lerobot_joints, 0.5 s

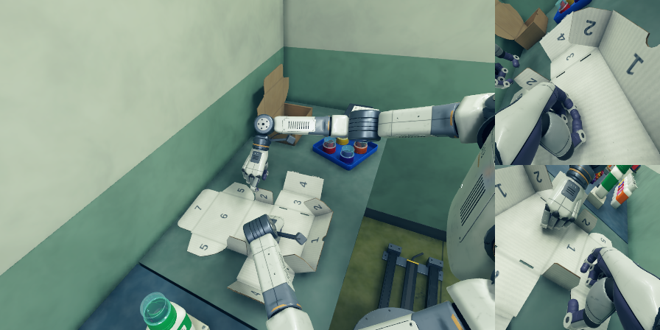R joints 63 15 -50 41 86 -81 -79, 657 -118 849, -1 0 -100, -5 100 0, 31, tips 16 15 107, 16 79 107, 6 44 74, -10 40 66, -22 40 59. L joints 46 28 -65 85 73 -55 -35, 527 26 777, 1 -2 -100, -22 98 -2, 0, tips 18 -40 104, 20 -50 105, 6 -45 63, -10 -43 56, -22 -42 51. Torso joints 702. Base. Camera 283 508 1564, 43 -64 -64, -87 -49 -9
{"right_j1.pos": 62.6, "right_j2.pos": 15.3, "right_j3.pos": -50.0, "right_j4.pos": 41.2, "right_j5.pos": 85.8, "right_j6.pos": -81.2, "right_j7.pos": -78.8, "right_grip.pos": 32, "right_thumb_x.pos": 15.5, "right_thumb_y.pos": 15.5, "right_thumb_z.pos": 107.3, "right_index_x.pos": 16.3, "right_index_y.pos": 78.7, "right_index_z.pos": 107.3, "right_middle_x.pos": 6.3, "right_middle_y.pos": 43.6, "right_middle_z.pos": 73.8, "right_ring_x.pos": -9.8, "right_ring_y.pos": 39.9, "right_ring_z.pos": 65.8, "right_little_x.pos": -21.8, "right_little_y.pos": 39.6, "right_little_z.pos": 59.0, "left_j1.pos": 46.2, "left_j2.pos": 27.6, "left_j3.pos": -65.0, "left_j4.pos": 84.7, "left_j5.pos": 73.1, "left_j6.pos": -54.8, "left_j7.pos": -35.4, "left_grip.pos": 0, "left_thumb_x.pos": 17.7, "left_thumb_y.pos": -39.5, "left_thumb_z.pos": 104.5, "left_index_x.pos": 19.7, "left_index_y.pos": -49.8, "left_index_z.pos": 105.4, "left_middle_x.pos": 6.2, "left_middle_y.pos": -44.9, "left_middle_z.pos": 63.2, "left_ring_x.pos": -9.9, "left_ring_y.pos": -43.2, "left_ring_z.pos": 56.0, "left_little_x.pos": -22.1, "left_little_y.pos": -41.7, "left_little_z.pos": 50.7, "t1.pos": 701.9, "forward.pos": 0.0, "left.pos": 0.0, "turn_left.pos": 0.0}

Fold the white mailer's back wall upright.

{"right_j1.pos": 67.0, "right_j2.pos": 7.0, "right_j3.pos": -49.6, "right_j4.pos": 19.9, "right_j5.pos": 85.5, "right_j6.pos": -78.8, "right_j7.pos": -91.3, "right_grip.pos": 32, "right_thumb_x.pos": 15.2, "right_thumb_y.pos": 15.3, "right_thumb_z.pos": 107.7, "right_index_x.pos": 16.3, "right_index_y.pos": 78.8, "right_index_z.pos": 107.2, "right_middle_x.pos": 6.3, "right_middle_y.pos": 43.5, "right_middle_z.pos": 73.1, "right_ring_x.pos": -9.8, "right_ring_y.pos": 39.8, "right_ring_z.pos": 65.8, "right_little_x.pos": -20.9, "right_little_y.pos": 38.6, "right_little_z.pos": 59.9, "left_j1.pos": 45.6, "left_j2.pos": 27.3, "left_j3.pos": -65.7, "left_j4.pos": 83.2, "left_j5.pos": 72.7, "left_j6.pos": -54.5, "left_j7.pos": -36.3, "left_grip.pos": 0, "left_thumb_x.pos": 19.5, "left_thumb_y.pos": -51.9, "left_thumb_z.pos": 98.6, "left_index_x.pos": 21.8, "left_index_y.pos": -40.1, "left_index_z.pos": 100.1, "left_middle_x.pos": 6.2, "left_middle_y.pos": -44.9, "left_middle_z.pos": 63.1, "left_ring_x.pos": -10.2, "left_ring_y.pos": -42.6, "left_ring_z.pos": 56.3, "left_little_x.pos": -21.8, "left_little_y.pos": -41.7, "left_little_z.pos": 50.6, "t1.pos": 701.0, "forward.pos": 0.0, "left.pos": -0.1, "turn_left.pos": 0.0}
